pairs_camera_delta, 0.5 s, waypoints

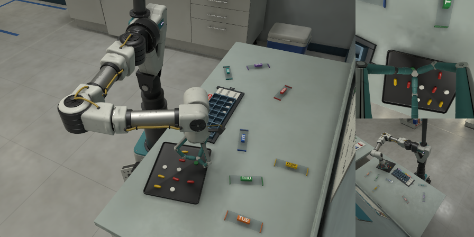R 75 165 1110, 7 73 68, -53 60 -60, 14, tips 0 -13 166, 12 6 167, -12 7 167. Base. Camera 1744, -7 -73 -68

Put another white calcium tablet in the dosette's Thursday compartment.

position x=+87 y=-147 z=+127 rotation rx=+0.3 ry=-1.7 rz=-1.4 grip=-14 thumb thumb_x=+0 thumb_y=+1 thumb_z=+0 index index_x=-3 index_y=-1 index_z=-1 middle middle_x=+3 middle_y=-2 middle_z=-1 | base forward=+0 left=+0 turn_left=+0.0
